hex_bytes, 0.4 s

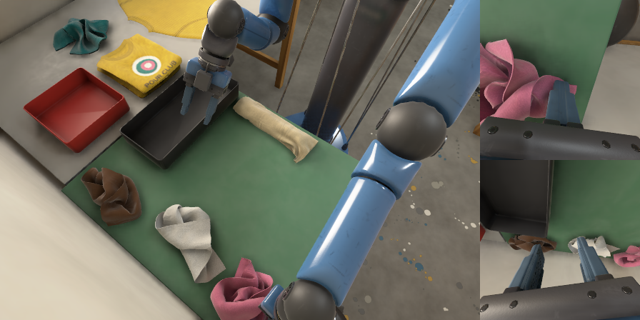R -101 549 420, -34 82 -46, 92 19 -34, 50. L 83 688 -25, -12 99 -11, 73 1 -68, 0. Base. Camera 1503, 1 88 47, 100 -1 0

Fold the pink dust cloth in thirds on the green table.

80080080080080080077C7E580F7767EE7D37D8EA2800800800
